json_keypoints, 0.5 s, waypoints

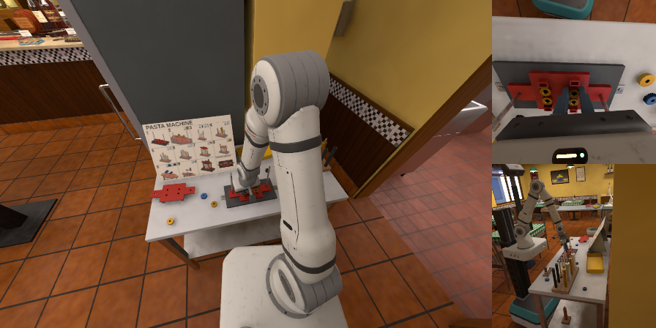R 425 134 42, 18 5 -98, -29 96 0, 19. Base. Camera 2 147 721, 66 -3 -75, -4 -100 0
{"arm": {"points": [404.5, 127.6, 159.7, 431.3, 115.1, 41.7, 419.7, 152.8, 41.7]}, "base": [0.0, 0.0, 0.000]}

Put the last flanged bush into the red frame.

{"arm": {"points": [403.8, 127.9, 154.1, 432.5, 110.6, 36.3, 418.1, 157.9, 36.2]}, "base": [-0.1, 0.0, 0.000]}
